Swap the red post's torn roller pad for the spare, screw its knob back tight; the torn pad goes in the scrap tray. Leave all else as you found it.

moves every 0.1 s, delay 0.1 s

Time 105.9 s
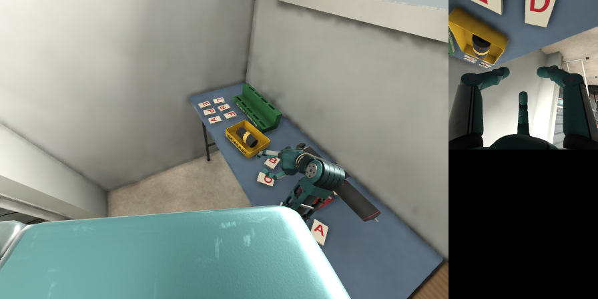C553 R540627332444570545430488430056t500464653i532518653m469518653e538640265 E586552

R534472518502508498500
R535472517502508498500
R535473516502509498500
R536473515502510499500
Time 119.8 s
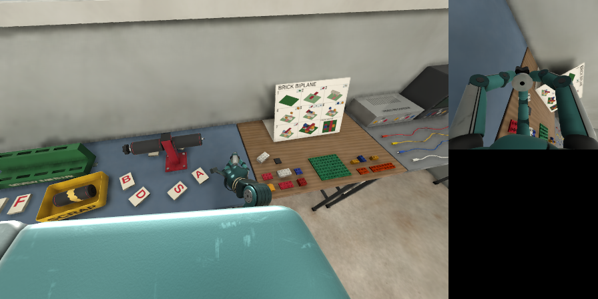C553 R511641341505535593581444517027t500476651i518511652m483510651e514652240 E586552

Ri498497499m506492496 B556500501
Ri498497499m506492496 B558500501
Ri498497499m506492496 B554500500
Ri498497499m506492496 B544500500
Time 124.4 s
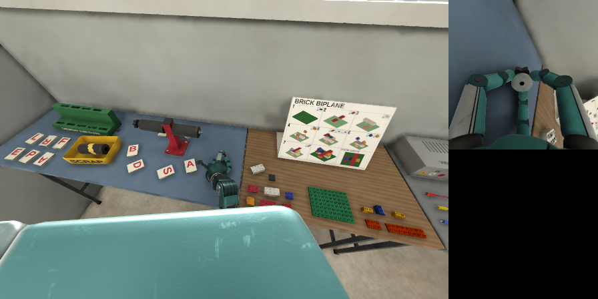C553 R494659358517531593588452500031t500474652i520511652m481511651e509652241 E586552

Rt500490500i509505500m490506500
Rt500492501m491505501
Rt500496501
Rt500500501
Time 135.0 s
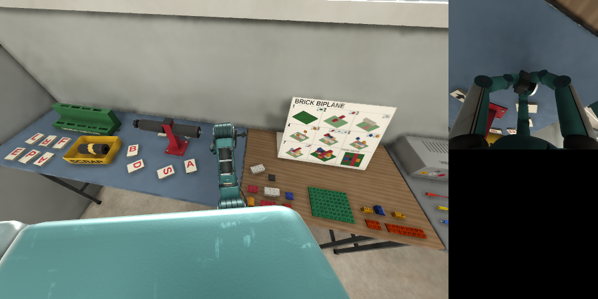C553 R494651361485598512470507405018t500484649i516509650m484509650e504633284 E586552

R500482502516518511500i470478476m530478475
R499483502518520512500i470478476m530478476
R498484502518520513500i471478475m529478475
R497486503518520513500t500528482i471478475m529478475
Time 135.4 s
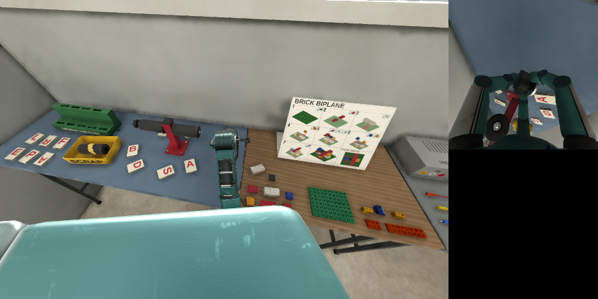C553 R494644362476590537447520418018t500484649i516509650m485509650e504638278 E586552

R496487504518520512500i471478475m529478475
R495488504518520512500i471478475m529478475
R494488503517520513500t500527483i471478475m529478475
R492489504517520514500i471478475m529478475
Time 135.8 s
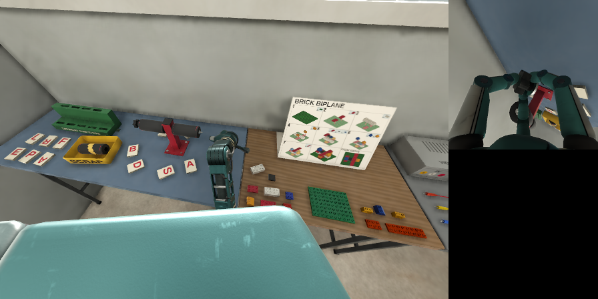C553 R492638365476572565422526443018t500484649i516509650m485509650e503643269 E586552

R491489505518520513500i471478476m529478476
R490491505518521513500t500528482i471478475m529478475
R489491505518521513500i472477475m528478475
R487492505518520513500t500527483i472477476m528477476
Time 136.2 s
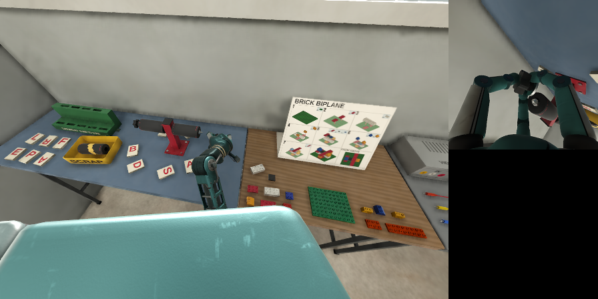C553 R488633367489547588404518478018t500484649i516509650m485509650e498646261 E586552

R486492505518520512500i472477476m528477476
R487494505515518511500i472477476m528477476
R488496504513515510500t500528482i472477476m528477476
R491498503509510507500i472477476m528477476
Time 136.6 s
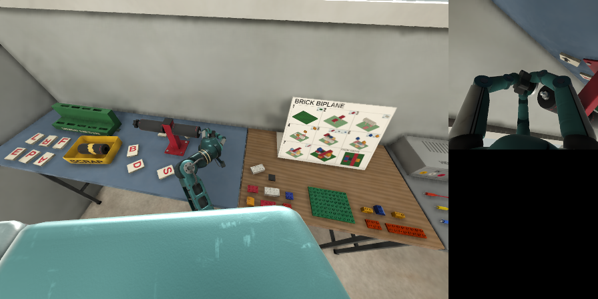C553 R484630369505528596400507504018t500484649i516509650m485509650e493644262 E586552

R494499501506506504500i472477476m528477476
Rt500527483i472477476m527477476
R500499500501501501500i473477476m527477476
Ri473477476m527477476
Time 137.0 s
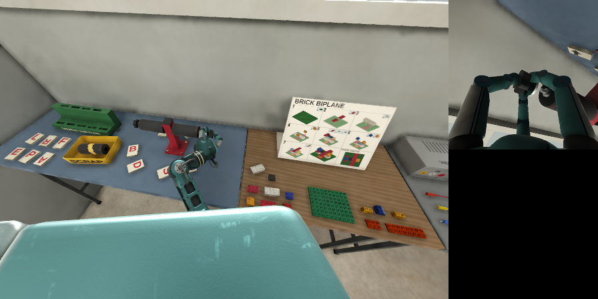C553 R482630370512520597401501512018t500484649i516509650m485509650e490643264 E586552

R500500500t500528482i473477476m527477476
R499500500i473477476m527477476
R495501501i473477477m527477477
R491501502499499500500t500527483i473477477m527477477
R489500502i473476477m527477477
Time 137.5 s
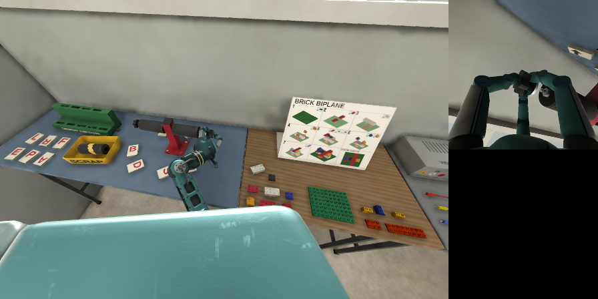C553 R481630370512521597401500512018t500484649i516509650m485509650e489643264 E586552

R489500502i473476477m526477477
R491500502500500501500t500528482i474476477m526476477
R492500501i474476477m526476477
R494500501i474476477m526476477
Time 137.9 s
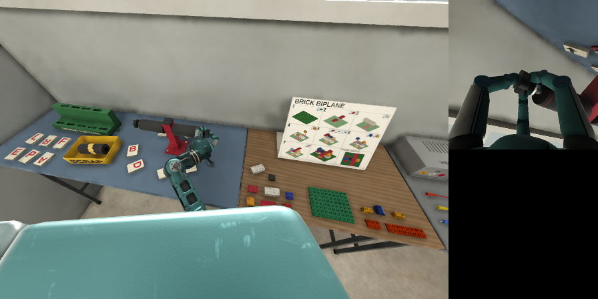C553 R477630371511521597401500511018t500484649i516509650m485509650e487641266 E586552

R495500501t500527483i474476477m526476477
R497500501i474476477m526476477
Ri474476477m526476477
Rt500528482i474476477m525476477
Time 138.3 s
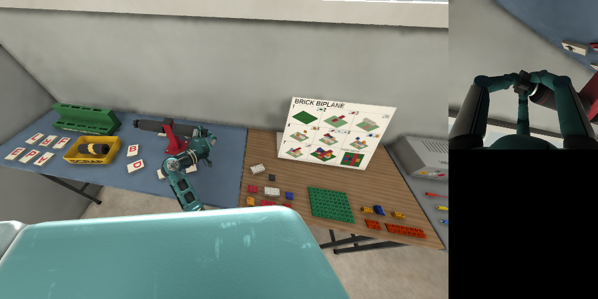C553 R475630371511521597401499512018t500484649i516509650m485509650e486641266 E586552

Ri475476477m525476477
R499501500499499500500i475476477m525476477
R499500501493499501500t500527483i475476478m525476477
R498499502487500501500i475476478m525476477
R498499502484500502500i475476478m525476478
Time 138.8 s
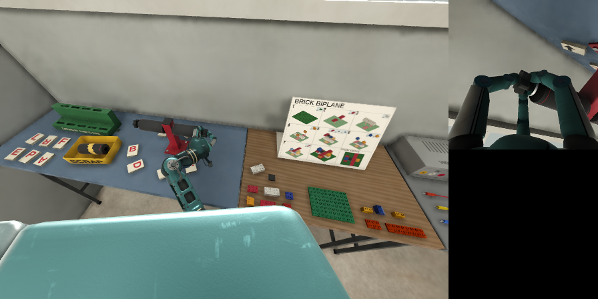C553 R475630371510525596401499511018t500484649i516509650m485509650e485640267 E586552

R498499502483499503500i475475478m525476478
R498499502482499503500t500528482i475475478m524476478
R498499502483500502500i476475478m524475478
R498499502483500502500t500527483i476475478m524475478
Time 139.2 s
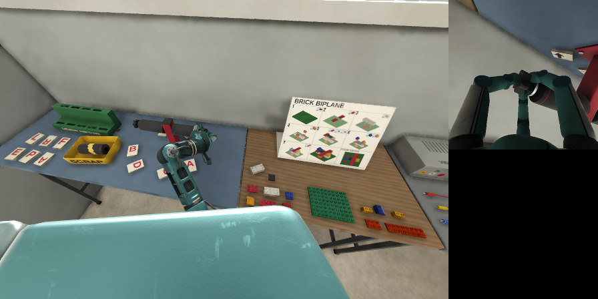C553 R475630372509547588401498511018t500484649i516509650m485509650e482635274 E586552

R499500502484499503500i476475478m524475478
R501500501489499502500i476475478m524475478
R503501500t500528482i476475478m524475478
R503501500i476475478m524475478
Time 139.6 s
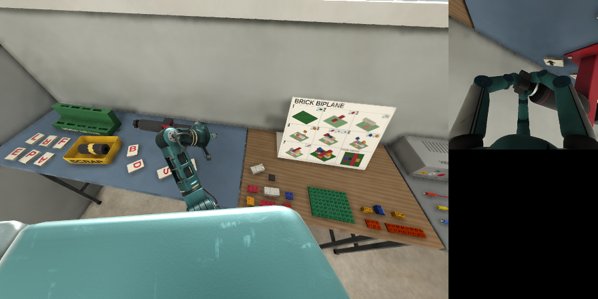C553 R475630372507564577401496512018t500484649i516509650m485509650e481629282 E586552

Ri476475478m523475478
Rt500527483i476475479m523475479
Ri476475479m523475479
R503501500i477475478m523475478
R502501500t500528482i477474479m523475479
Ri477474479m523475479
R501501500i477474479m523475479
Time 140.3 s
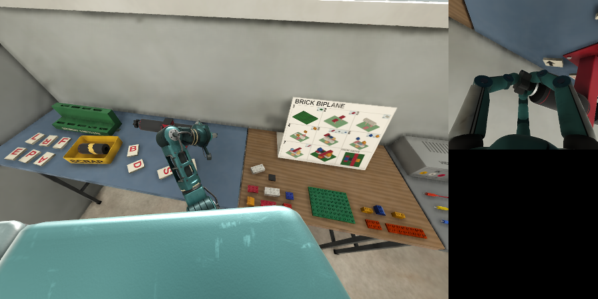C553 R475630372507564576401496512018t500484649i516509650m485509650e481629282 E586552

Rt500525485i480475482m520476482
Rt500520490i486479488m513479488
Rt500513494i489490493m511490493
Rt500505498i497495498m503495498
Rt500500499i499500500m501500500
Rt500499500i501500500m499500500
R503501500t500501500i499500500m501500500
Rt500500499i501500500m499500500
R504501500t500499500i502501500m498501500
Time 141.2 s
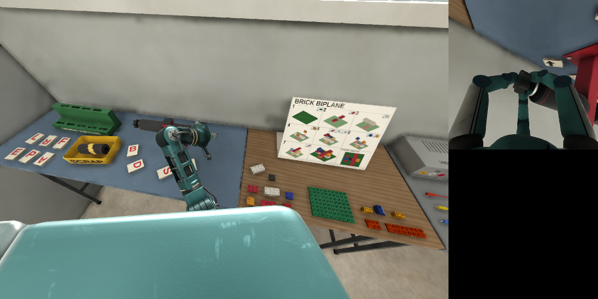C553 R475630371507564576401496512021t500482650i517510651m484509650e481629282 E586552

Rt500491501i508505501m491505501
R504501500t500493501i506504501m493504501
R505501499t500489502i513508502m486508502
Rt500496501i513507503m486508503
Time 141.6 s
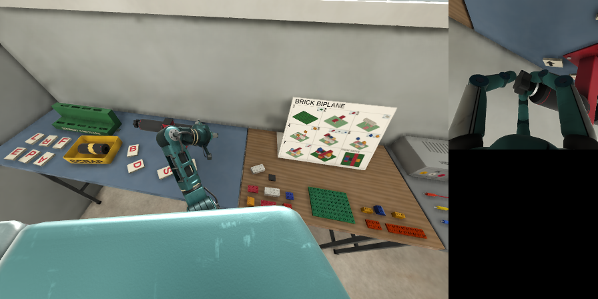C553 R476630372506565576401496511026t500475651i517510649m483510649e481629282 E586552

R505500499t500492501i519511503m479512503
R504498502t500497501i506503501m482510503
R504497503t500492501i504502500m479512502
Rm495503501
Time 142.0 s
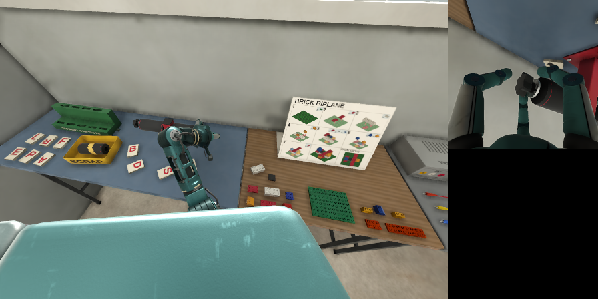C553 R477630371507565576401497512056t500468652i533519653m467519652e482629282 E586552

R501499499t500493500i502501500m501499500
Rt500495500i503502500
R502500499t500495500i503502500m502499500
hold
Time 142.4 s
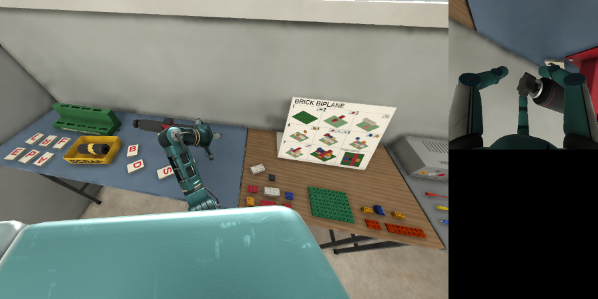C553 R477630371507565576401497512065t500460653i534520652m463522653e482629282 E586552

hold
hold
hold
R504498497t500501500i499500500m501499500
R508496493
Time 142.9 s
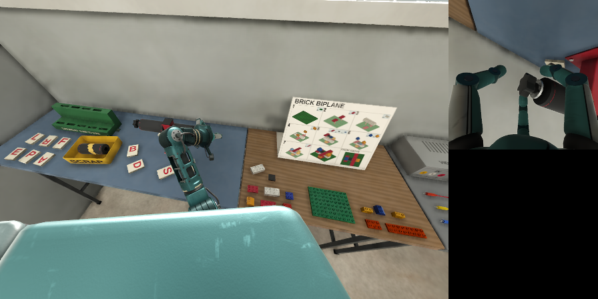C553 R478630371507565576401497512068t500457653i536521652m463521653e482630281 E586552

R512493489
R514492487
R513493489500500501500t500505499i495497499m506497499
R510495492500498502500t500501500i499500500m501499500
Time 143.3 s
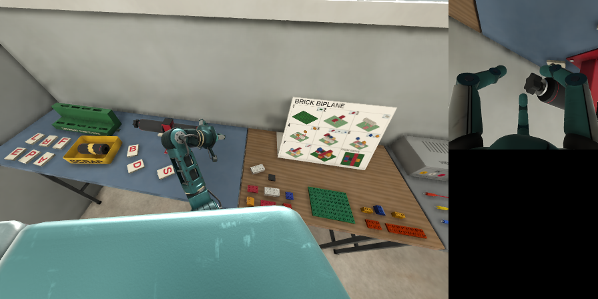C553 R482627367507565576401497512067t500458653i536521652m464521653e484631280 E586552

R507498496500495505500
R505500499501491508500
R504501501501486513500
R504502502502483516500
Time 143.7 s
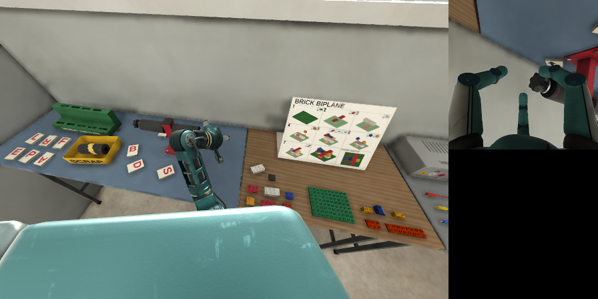C553 R485626365497564577401490505064t500460653i535520652m466520653e488634279 E586552

R505502502502481518500
R505503503502480519500
R504503503502479520500
R504504503501478520500
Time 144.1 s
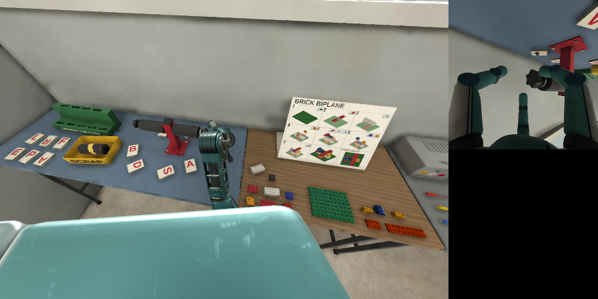C553 R486627366457556571410463475064t500459653i535520652m465520653e504638277 E586552

R504504503501478520500
R504504504501479520500
R503504504501480520500
R503504504501479520500
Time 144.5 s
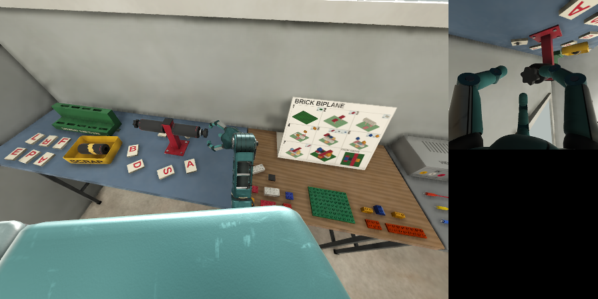C553 R486628367425538554436441451064t500459653i535520652m465520653e515638277 E586552

R504505504502480520500
R504504505502481519500
R503504504501483517500
R502502503500486514500
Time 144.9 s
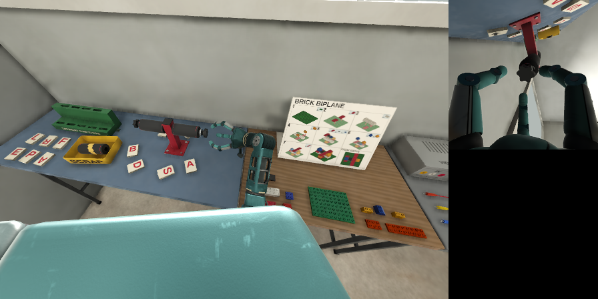C553 R487630369407516533466430437064t500459653i535520652m465520653e521636280 E586552

R502502502500491510500
R501501501500495506500
hold
hold
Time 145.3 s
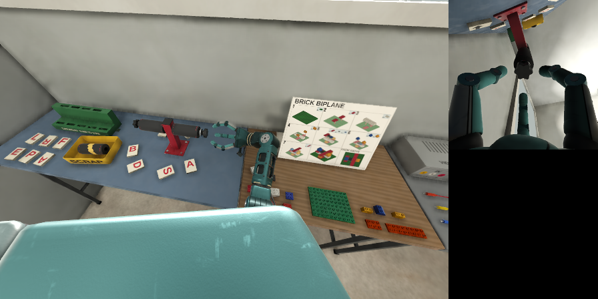C553 R488630369402501519487426434064t500459653i535520652m465520653e525631284 E586552

R500500500500500500500
hold
hold
R494499501t500503500i498499500m503498500
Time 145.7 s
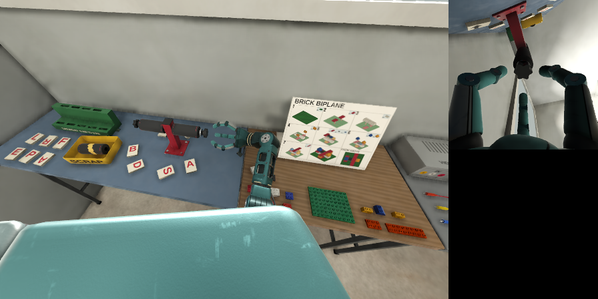C553 R488630369402500519487426433064t500459653i535520652m465520653e525631285 E586552

R487499502499500500500t500504499i495497499m505497499
R481500503t500515496i482489494m519489494
R479500504499499500500t500504500i497498500m503498500
R481500504t500506501i496498501m504498501
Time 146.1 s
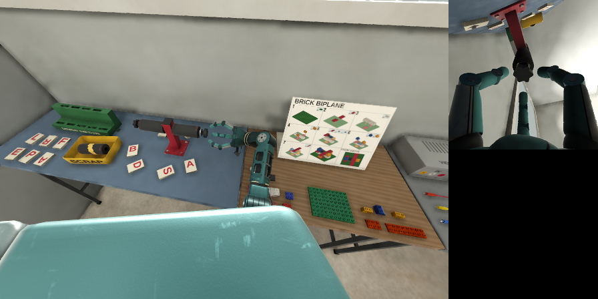C553 R484630370402500518487426434051t500465651i529517651m471517651e523631285 E586552

R486500503499500500500t500507502i497498503m503498503
R493500501t500510501i492495501m508495501
Rt500505499i495497499m505497498
Rt500511495i485492493m516491492
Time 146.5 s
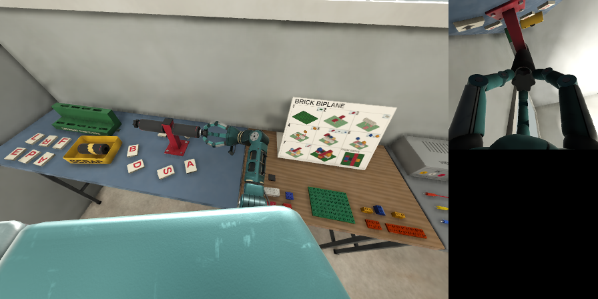C553 R478630371402501518488425435035t500475653i523513653m478513653e521631286 E586552

R499500500t500522488i473485483m528484482
Rt500528484i466481476m534480475
Rm534480475
R501500499498500501500t500528485i466480476m535480475
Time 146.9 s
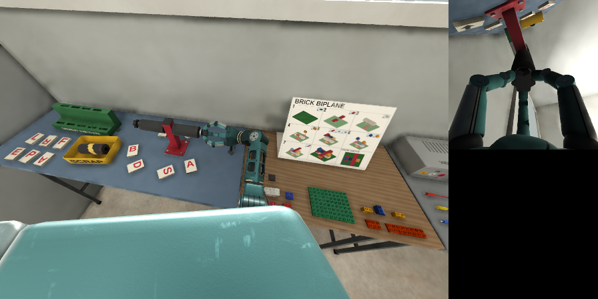C553 R477630371402500518488425435031t500476651i521512651m479512651e520631286 E586552

R501500499486500503500t500528484i466480475m535480474
R501500499471500505500t500529483i464479473m537479472
R501500499460500507500
R501500500456500508500
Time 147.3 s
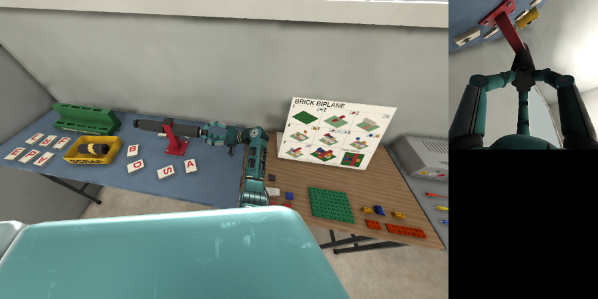C553 R477630371402500518492410457031t500477651i521512651m479512651e521629289 E586552

R501500500455500509500
R501500500454500508500
R501500500455499508500
R501500500460499507500
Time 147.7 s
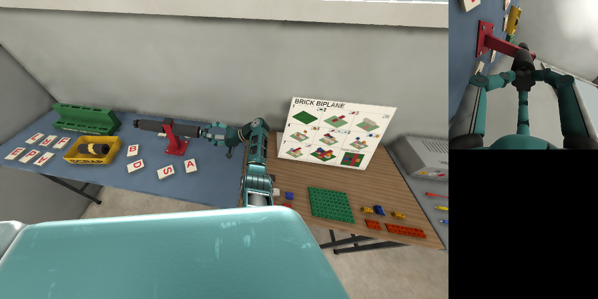C553 R477630371402500518505404529031t500477651i521512651m479512651e523613301 E586552

R501499499475500505500
hold
R501499499499500500500
hold
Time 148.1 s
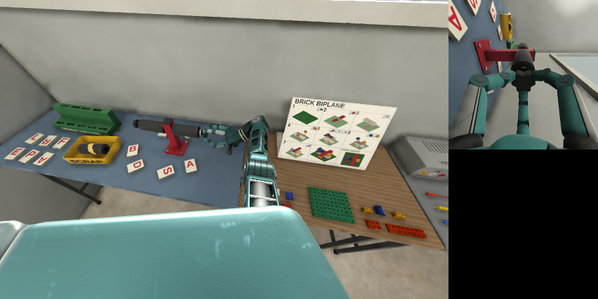C553 R477630371402500518509414549031t500477651i521512651m479512651e524607305 E586552

Rt500523488i471483481m529483481
R501500499500500500500t500508497i489494496m511494496
R501500499499500501500t500499500i500500501m500500501
Rt500499500i501501500m499500500
Rt500499499i501501499m499501499
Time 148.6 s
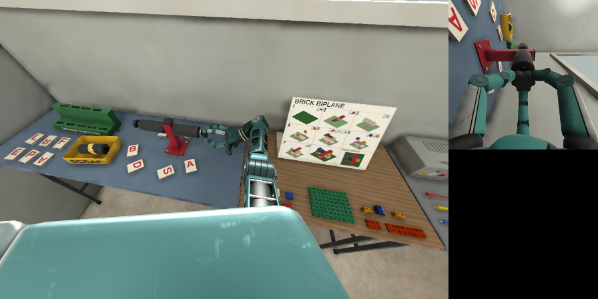C553 R477630371402499518510414551035t500475652i522513652m478513653e524606305 E586552

R500500500502500499500t500498500i501501499m499501499
R500499500506500498500t500494500i505503500m495503500
R501499500519500496500t500492501i507504501m494504500
R500500500533500494500t500494501i505503501
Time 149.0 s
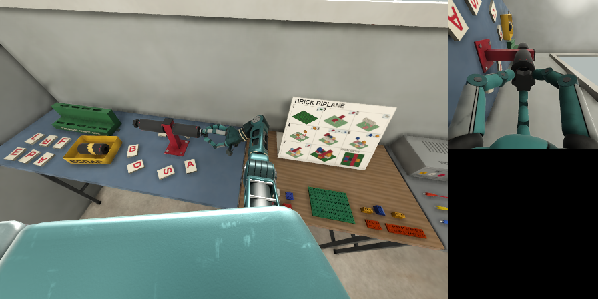C553 R478630371402500518508411545042t500471651i525515652m474515652e524610303 E586552

R500500500546500492500
R500500499555500490500
R500500499560500489500
R500499499561500489500
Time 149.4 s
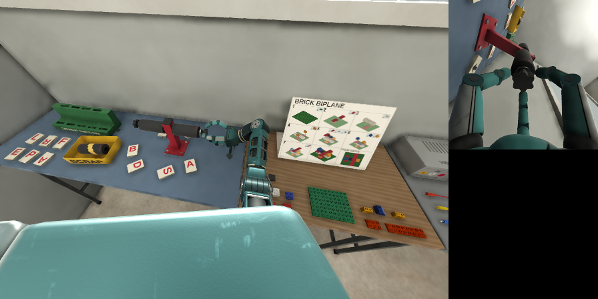C553 R478630371402500518498401489051t500466652i529517652m470517652e522622295 E586552

R500499500560500489500
R500500500560500489500
R500500500557501490500
R500501500551501491500
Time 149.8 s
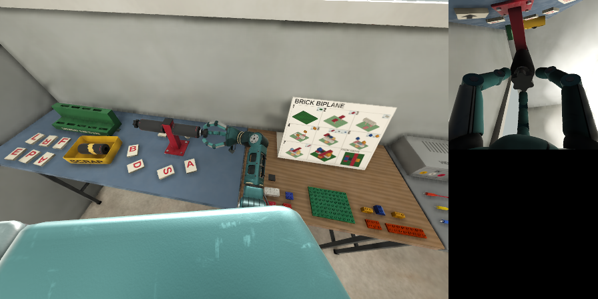C553 R477630371401501517485446417051t500466652i529517652m470517652e520633283 E586552

R500501500539501493500t500505500i495497500m504498500
R501501501524501496500t500511500i490494500m509495500
R500500501511501498500i491495500m509495501
R500501500t500505500i495497500m503498500
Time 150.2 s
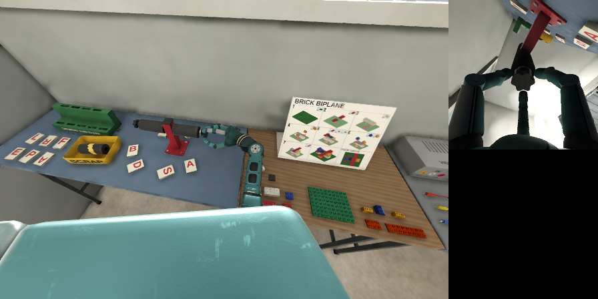C553 R478630371402501519481500402043t500471652i525515653m473515652e519637279 E586552

R499500499491499502500t500499500i500500499m504498500
R499500499473499506500t500504498i494497497m504498498
R499500499457499508500t500509497i490494496m508495497
R500500500447500509500
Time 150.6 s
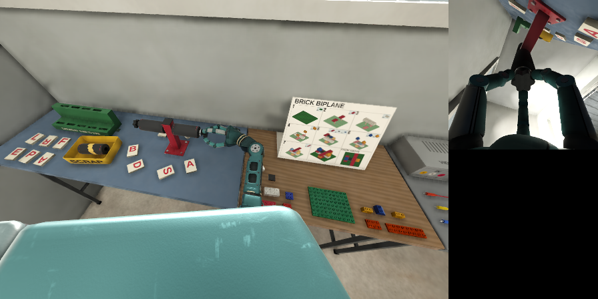C553 R477630371402500518482487402036t500473653i522513652m478513652e519636279 E586552

R500500500442500510500t500510497m508495497
R500500500439500511500t500511496i490494496m509494496
R500500500438500511500i489493495m510493495
R500500500438500511500t500512496i488492495m511493495
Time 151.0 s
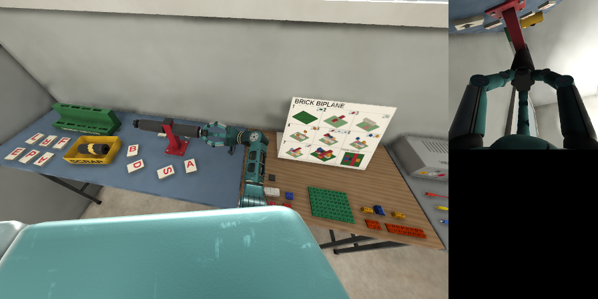C553 R477630371402500518490419442034t500475653i521512652m478513652e521630287 E586552

R500500500441500511500i488492495m511493495
R500500500445500510500i488492495m511493495
R500500500454499508500t500507497i492495497m507495497
R500500499470499505500t500502499i498499499m502499499
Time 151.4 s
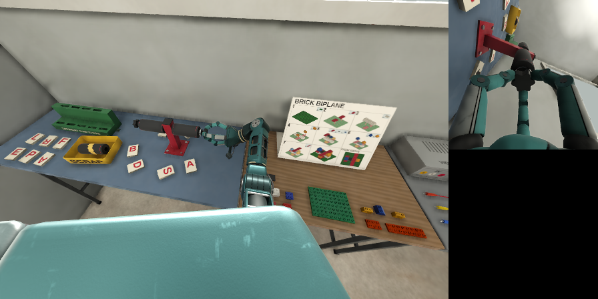C553 R477630371402499519505403522033t500475653i521512652m478512652e523616300 E586552

R500500499486500502500t500499500i501500500m499500500
R500500499495500501500t500499500i501501500m499501500
Rt500498500i501501500m498501500
R500500500502500500500t500497500i502501500m498501500
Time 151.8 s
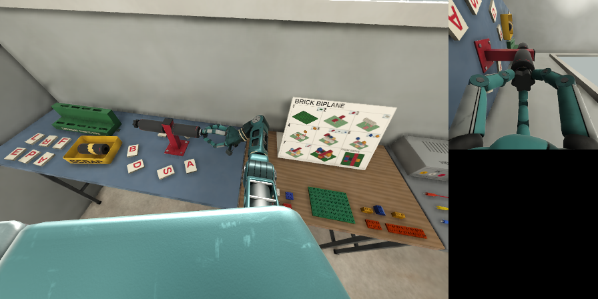C553 R477630371402500518509413549037t500473653i523513653m477513652e524607304 E586552

R500500500509500498500t500493500i506503500m494503500
R500501500523500495500i506504500
R500500500538500493500
R500500500550500491500
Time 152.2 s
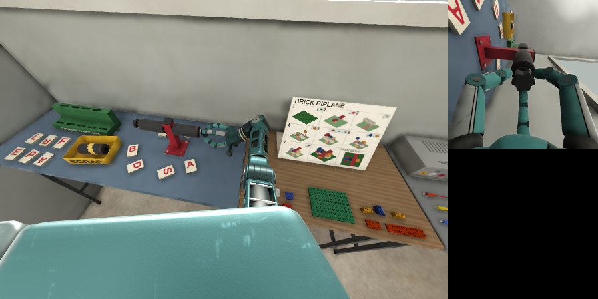C553 R478630371402500518507407536047t500467653i527516653m472516652e523612302 E586552

R500499500556500490500
R500500499559500489500
R500499499560500489500
R500500499560500489500
